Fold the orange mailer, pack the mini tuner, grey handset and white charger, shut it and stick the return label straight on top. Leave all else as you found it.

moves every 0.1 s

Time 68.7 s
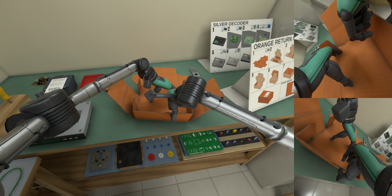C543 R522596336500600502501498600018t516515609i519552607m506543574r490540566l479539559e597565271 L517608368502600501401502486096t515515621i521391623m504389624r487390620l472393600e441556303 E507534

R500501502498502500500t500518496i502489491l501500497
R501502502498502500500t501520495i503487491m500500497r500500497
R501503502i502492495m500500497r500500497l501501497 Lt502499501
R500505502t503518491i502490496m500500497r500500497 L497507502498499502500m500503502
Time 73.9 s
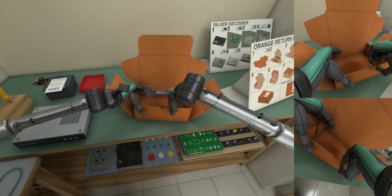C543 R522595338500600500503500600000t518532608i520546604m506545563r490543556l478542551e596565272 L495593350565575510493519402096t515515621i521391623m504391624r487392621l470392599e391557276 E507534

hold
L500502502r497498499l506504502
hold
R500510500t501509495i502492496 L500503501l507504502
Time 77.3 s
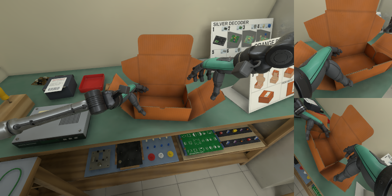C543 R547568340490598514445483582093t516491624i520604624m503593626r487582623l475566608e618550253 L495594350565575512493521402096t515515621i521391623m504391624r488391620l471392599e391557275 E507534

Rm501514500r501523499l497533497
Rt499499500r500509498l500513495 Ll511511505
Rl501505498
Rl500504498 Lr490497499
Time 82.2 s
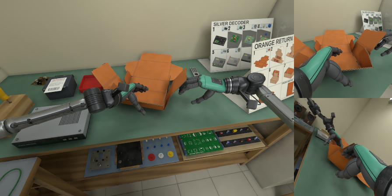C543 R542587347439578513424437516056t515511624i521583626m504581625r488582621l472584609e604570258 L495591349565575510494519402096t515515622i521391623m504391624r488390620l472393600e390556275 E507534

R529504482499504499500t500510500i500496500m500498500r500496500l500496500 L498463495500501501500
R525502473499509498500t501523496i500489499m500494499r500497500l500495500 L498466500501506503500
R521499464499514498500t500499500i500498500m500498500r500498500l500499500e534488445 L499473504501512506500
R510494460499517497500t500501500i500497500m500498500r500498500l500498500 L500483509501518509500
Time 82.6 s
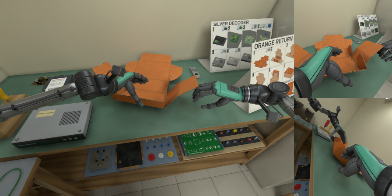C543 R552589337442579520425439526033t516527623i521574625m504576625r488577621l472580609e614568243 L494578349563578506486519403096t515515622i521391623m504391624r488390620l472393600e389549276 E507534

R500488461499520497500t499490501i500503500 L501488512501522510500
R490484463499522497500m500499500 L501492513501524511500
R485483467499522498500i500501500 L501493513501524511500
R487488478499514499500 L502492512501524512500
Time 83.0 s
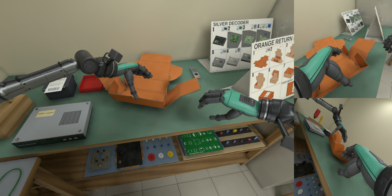C543 R551583323454582534434443548043t515518624i521576625m504576625r488577621l472578609e626550222 L494574354550586489454516412096t515515622i521391623m504391624r488390620l472393600e394544284 E507534

L502493512502524511500
L502494512504524511500
L502498512506524510500e525495520
L501499512508524509500e524494517
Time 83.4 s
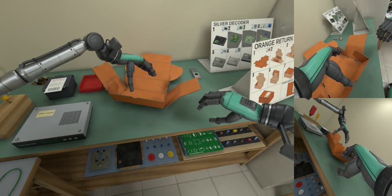C543 R549582320455582536436443551044t515518624i521576625m504576625r488577621l472578609e627544220 L494572358531593480426510433096t515515622i521391623m504391624r488390620l472393600e404543292 E507534

L500501511510524508500
L500502511511523507500
L500503511511523507500
L500503512511523507500
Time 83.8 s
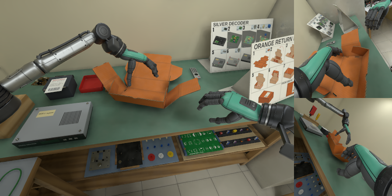C543 R549582321455582536436443551044t515518624i521576625m504576625r488577621l472578609e627545220 L493574363515598486408508462096t515515622i521391623m504391624r488390620l472393600e413542298 E507534

L499503512511523507500
L499503511511523507500
L499503510510522506500
L500502506507514504500
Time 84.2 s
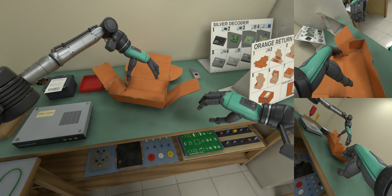C543 R549582321455582536436443551044t515518624i521576625m504576625r488577621l472578609e627545220 L492575368502600497400502494096t515515622i521391623m504391624r488390620l472393600e423540302 E507534

L500501503503506502500
hold
hold
hold
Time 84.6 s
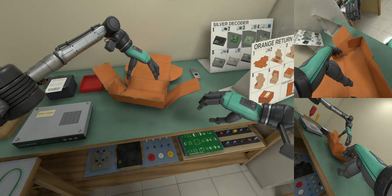C543 R549582321455582536436443551044t515518624i521576625m504576625r488577621l472578609e627545220 L492575369500600500400500500096t515515622i521391623m504391624r488390620l472393600e425540303 E507534

hold
hold
R500499498 L500499499
R499499498 L500499498
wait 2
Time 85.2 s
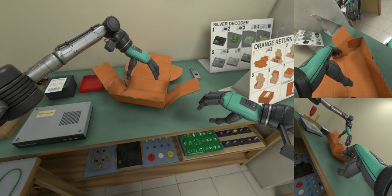C543 R549582320455582536436443551044t515518624i521576625m504576625r488577621l472578609e627544220 L492575369500600500400500499096t515515622i521391623m504391624r488390620l472393600e425540303 E507534

L500499500
hold
L500507500
L500525499
L501541498500499500500e496515497
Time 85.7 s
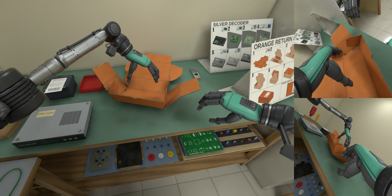C543 R549582320455582536436443551044t515518624i521576625m504576625r488577621l472578609e627544220 L492581368500600500400500499096t515515622i521391623m504391624r488390620l472393600e424541303 E507534

L501547497
L501543498
L500536498
L500528499
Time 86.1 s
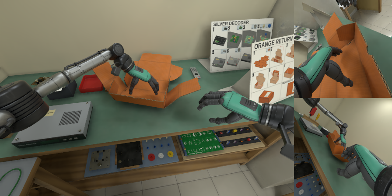C543 R549582320455582536436443551044t515518624i521576625m504576625r488577621l472578609e627544220 L492598367500600500400500499096t515515622i521391623m504391624r488390620l472393600e424548301 E507534

L500524499
L501522500
L500522500
R498500499499502499500 L501518499
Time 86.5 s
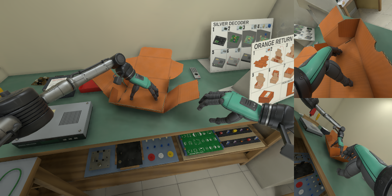C543 R549582320455582536436443551044t515518624i521576625m504576625r488577621l472578609e627544220 L493607367500600500400500499096t515515622i521391623m504391624r488390620l472393600e425553300 E507534

R493499498497505498500 L504509497500499500500
R488497497496508496500 L506503495
R486496497495508496500 L508503494500499501500
R485496497495509496500 L509503493500498501500m501498500
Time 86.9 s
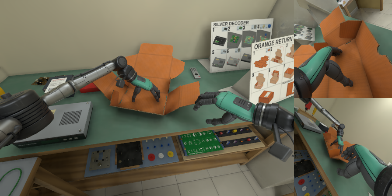C543 R545581319462586535438448559044t515518624i521576625m504576625r488577621l472578609e628541222 L495608366501600500400501497096t515515622i521391623m503392624r488390620l472393600e425554300 E507534

R484497497494510496500e499507510 L511503491e497498500
R483497498494511495500 L513502489499498501500
R481496498493512494500 L516502488499497501500
R478496498492515493500 L519502486499497501500
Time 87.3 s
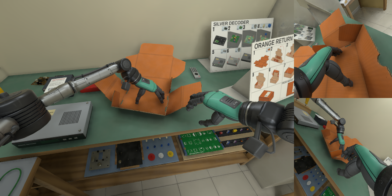C543 R538580317475592531446460574044t515517624i521576625m504576625r488577621l472578609e627547227 L501607362501600500400501493096t515515622i521391623m504391624r488390620l472393600e424553300 E507534

R475496499491517493500 L521502484499497501500m501498500
R473499501491518495500 L521502483500496501500
R472503503492518496500 L520502484500496501500
R471506505492519496500 L518502486499497501500m501500500
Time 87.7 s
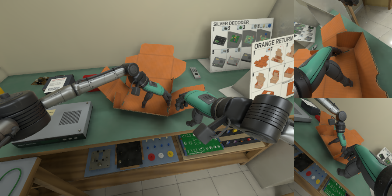C543 R527580318489596525464473589044t515517624i521576625m504576625r488577621l472578609e616565244 L509608356501600501401501488096t515515621i520392623m504389624r488390620l472393600e423554299 E507534

R471508506492520496500 L514502489i501500500
R471509507492520497500e453519547 L508502494i502499500m501501501
R477507506494516497500e463506537 L503502497500500501500m501501501
R487503503497509498500e481499521
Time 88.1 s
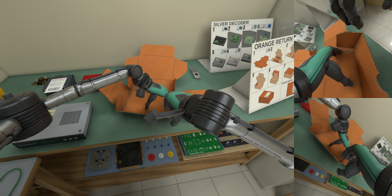C543 R517583320497598517486483598044t515517624i521576625m504576625r488577621l472578609e598574262 L512608355501600500401501486096t515515622i521392623m505390624r488390620l472393600e425554299 E507534

Re495499507 Li502499499
Lm500502501
L500502499
Lm500502500
R501500500 L500502499 B500501500
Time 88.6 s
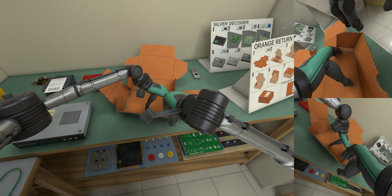C543 R517583320498599517487483598044t515517624i521576625m504576625r488577621l472578609e596573264 L512608355501600501401501486096t515515622i522391622m505390624r488390620l472393600e424554300 E507534

R503500499 L502502498i499500500m499503500 B501503499
R505500497500499500500 L503502497 B502506498
R506500497 L504502496 B503508497
R507500497 L505502496499499501500i500501500 B503510497
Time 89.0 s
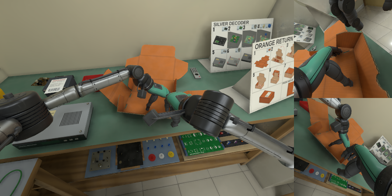C543 R518583319498598517487483598044t515517624i521576625m504576625r488577621l472578609e598573263 L513608354501600500401501487096t515515622i521391622m504391624r488390620l472393600e424554300 E507534

R508500496500499500500 L507502495 B504512496
R510500495 L508502494500499501500 B504514496
R510500495500499500500 L509502494500499501500m500502501 B505515495
R511500495500499500500 L509502494i500500501 B505516495
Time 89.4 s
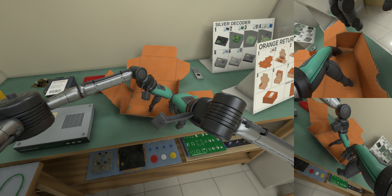C543 R523583317497598517486483597044t515517624i521576625m504576625r488577621l472578609e602572259 L516608352501600500401501485096t515515622i521392622m504391624r488390620l472393600e426555300 E507534

R511500494500499500500 L509502493500499501500t500497501i500499500m500501501 B505516495
R511500494500499500500 L510502493t500493502i500501500m500502500 B504515495
R511500495 L509502494499499501500t500494502e505496503 B504514495
R511499495500499500500 L509502494499499501500t500497501e505496503 B504514495
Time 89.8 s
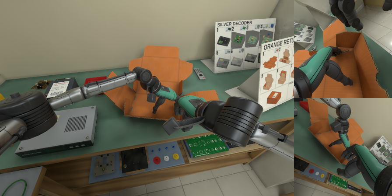C543 R527583315497598517484482597044t515517624i521576625m504576625r488577621l472578609e607571254 L521608349501600500401501484096t515512622i521392623m504390623r488390620l472393600e428554301 E507534

R509500496 L508502495t500496501 B504513496
R507500497 L506502496500499501500t500495501i500501500m500503501 B503510497
R505500498500499500500 L505502497t500494501 B503508498
R505500499 L504502497t500494502i500502501 B502506498
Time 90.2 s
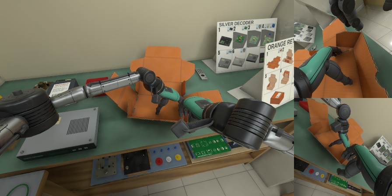C543 R530583314497598517483482597044t515517624i521576625m504576625r488577621l472578609e611569251 L523608348501600500402501482096t515510623i521394623m504390623r488390620l472393600e429553301 E507534

Lt500493502m500504501
L500502499i500502501
R501499500 Lt500495501i500501500
Lt500499500i500501501m500502501
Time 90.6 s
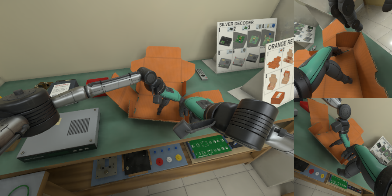C543 R531583314497598517483483597044t515517624i521576625m504576625r488577621l472578609e611569250 L524607348500600500402500482096t515507624i521395624m504391624r488390620l472393600e429553301 E507534

Lt500502499i500499500
Lt500503499i500498500m500501500
Lt500503499
R500500500 Lt500503499
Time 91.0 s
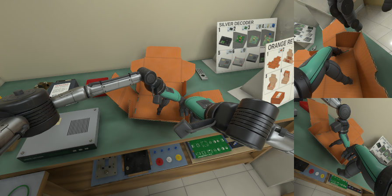C543 R531583314497598517483483597044t515517624i521576625m504576625r488577621l472578609e611568250 L524608347501600501402501482096t515509623i521394624m504392624r488390620l472393600e429553301 E507534

Lt500503499m500499500
Lt500503499i500499499
hold
R502498501500499500500t500498500i500502500m500502500r500503500l500503500 L500499501500500500500t500501500m500500501
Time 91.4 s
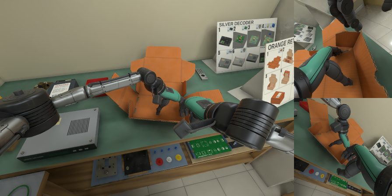C543 R531583314497598517483483597044t515517624i521576625m504576625r488577621l472578609e611568250 L524608347501600501402501482096t515512622i521393623m504391623r488390620l472393600e429553301 E507534

R516488508500494500500t500493500i500507500m500507500r500507500l501505500 L498494504t500498501i500501501m500501501
R532475517500489500500l501505500 L496490509500501500500t500494502i500503502m500502501
R544469522501484501500i500504500l500504500 L495490518500504501500t500503499i500499500m500499500
R547472523503482503500 L496496526500506501500
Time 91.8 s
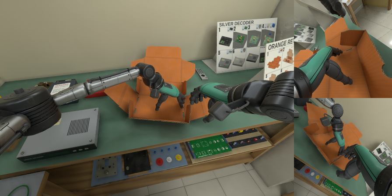C543 R543574320494598517466482592057t515511624i521583625m504583625r488583621l473585609e619559244 L522605353500600501401500486096t515511623i521394624m504392624r488390620l472393600e430552302 E507534

R549479523506480504500 L497501527499506501500
R550485524508479505500 L497505523499505500500
R549491524510479506500 L498510514500503500500
R547496524511479508500 L499514506
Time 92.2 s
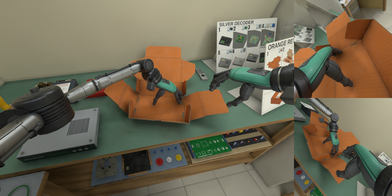C543 R562569330481595524443469577057t515511624i521583625m504583625r488583621l472585609e626547230 L521607360500600500400500492096t515515621i521394624m504391624r488390620l472393600e438553303 E507534

R541503524512480510500 L500511500
R535510523512480511500
R530517523511481512500
R527519522511482512500 L500507500m500500501
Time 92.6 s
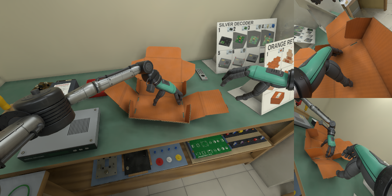C543 R576573340459586530433449553057t515511624i521583625m504583625r488583621l472585609e623556233 L522608361502600501400502492096t515515621i521394624m504391623r488390620l472393600e439554303 E507534

R516513514508488508500
R506506506504495503500
R501501501501499500500 Lt500499501
L499507499
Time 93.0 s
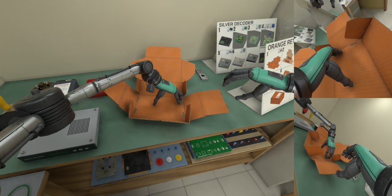C543 R578575343452582532432442545057t515511624i521583625m504583625r488583621l472585609e619563238 L522608361502600501400502492096t515516622i521394624m504391624r488390620l472393600e439554303 E507534

hold
R501506501500500501500t500507500i500495500m500495500r500495500l500496500 Lt501499500
R503518501501499502500
R505528501502499503500i500495500m500495500r500495500l500496500 Lt501499500
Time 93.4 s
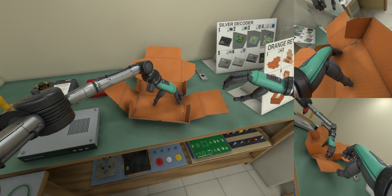C543 R579579342450581532432441544047t515516624i521578625m504579625r488579621l472581609e618565238 L522608361502600501400502492096t515515622i521394624m504391624r488390620l472393600e439554303 E507534

R506531501502499504500i500499500m500499500r500497500l500497500 Lm499499501
R502529501503498505500t501509499i500495499m500498499 Lt500498500
R496524502503498505500t501500500i500499500m500499500
R489514505503498505500t501507500i500495500m500497500
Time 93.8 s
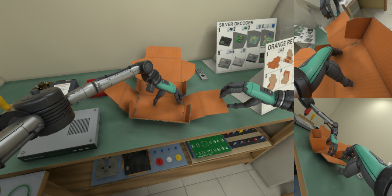C543 R579589343444576534436435540040t516521624i521575625m504577625r488577621l472579609e614572238 L521608361502600501400502492096t515515621i521394624m504391624r488390620l472393600e438554303 E507534

R483499506502499503500t500496501i500501501m500499501e496504504 Lm499499501
R478485507i500501500e501498503
R478475506e504493503
R476472505498501498500
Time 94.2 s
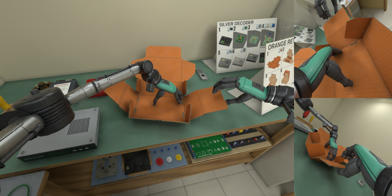C543 R570583345443574535436433538043t515518625i521576625m504576626r488577621l472579609e614572240 L521608361502600501400502492096t515514621i521393624m504391624r488390620l472393600e438554303 E507534

R471469506497503496500
R463471506495506494500
R459472507495507493500
R457477508494509492500 Lt500500501
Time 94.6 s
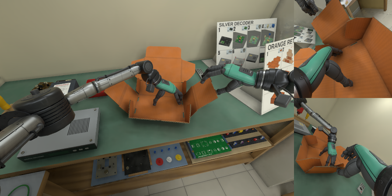C543 R555572347453581534434442548044t515517625i521576625m504576626r488577621l472579609e616566243 L521608361502600501400502492096t515515621i521393624m504391624r488390620l472393600e438554303 E507534

R455482508494510492500
R455488508495511494500
R456493507496509495500
R459499506497508496500 Lm499498500
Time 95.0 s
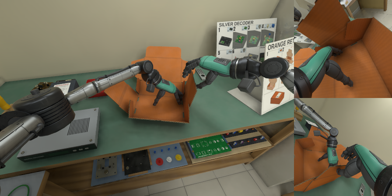C543 R538567350465587533436452560044t515517625i521576625m504576626r488577621l472579609e615561252 L522608361502600501400502492096t515515622i521393624m504391624r488390620l472393600e438554303 E507534

R461503506498509498500
R464508506499509500500
R468513505500509501500t500501499 Lt501500499
R476514504501507501500t501501499
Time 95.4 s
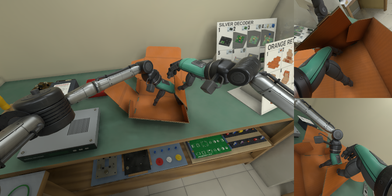C543 R524571351470588536444453568044t514517624i521576625m504576626r488577621l472579609e609564259 L521608361502600501400502492096t515515622i521393624m504391624r488390620l472393600e439554303 E507534

R488509502
R503497501499502499500t502502500
R520482498495504496500
R528471493490508494500
